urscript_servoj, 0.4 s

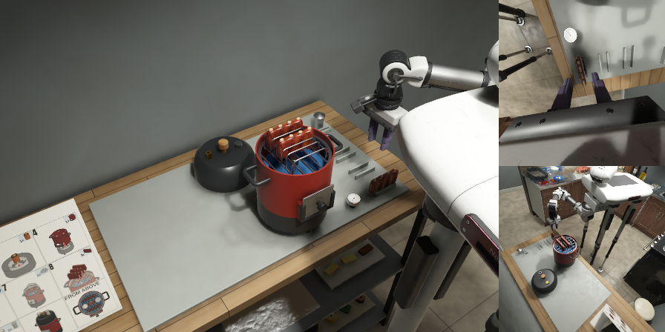R joints 72 101 -70 132 -68 97 -40, 566 -17 213, -1 0 -100, 97 25 -1, 36. Torso joints 679. Base. Camera -205 546 956, 71 -18 -68, -28 -96 -3
servoj([1.2494, 1.7555, -1.2169, 2.3097, -1.1861, 1.6996, -0.7064])
rq_move(172)
set_torso([0.679])
set_base([0.000, 0.000, 0.0000])

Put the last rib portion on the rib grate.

servoj([1.3849, 1.6274, -1.4205, 2.3850, -1.4172, 1.6354, -0.8153])
